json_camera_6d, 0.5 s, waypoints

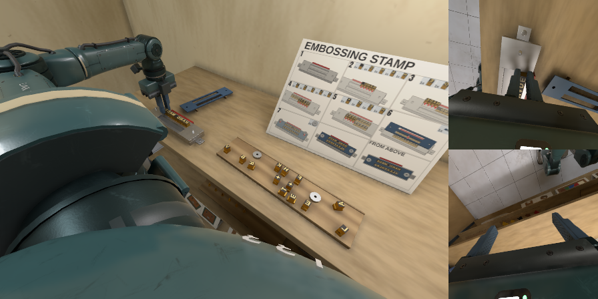R 438 297 -28, 0 68 73, -65 -55 52, 110. L -220 -152 689, 0 68 73, 64 -56 52, 13. Base. Head 49 47. Camera 440, 0 -68 -73
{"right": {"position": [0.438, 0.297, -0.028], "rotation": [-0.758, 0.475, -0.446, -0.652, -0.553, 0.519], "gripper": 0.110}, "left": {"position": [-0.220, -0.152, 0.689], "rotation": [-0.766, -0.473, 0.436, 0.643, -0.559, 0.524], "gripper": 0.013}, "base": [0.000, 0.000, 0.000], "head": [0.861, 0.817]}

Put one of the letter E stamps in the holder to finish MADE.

{"right": {"position": [0.438, 0.298, -0.028], "rotation": [-0.758, 0.475, -0.446, -0.652, -0.553, 0.519], "gripper": 0.110}, "left": {"position": [-0.220, -0.150, 0.691], "rotation": [-0.766, -0.473, 0.436, 0.643, -0.559, 0.524], "gripper": 0.028}, "base": [0.000, 0.000, 0.000], "head": [0.861, 0.817]}
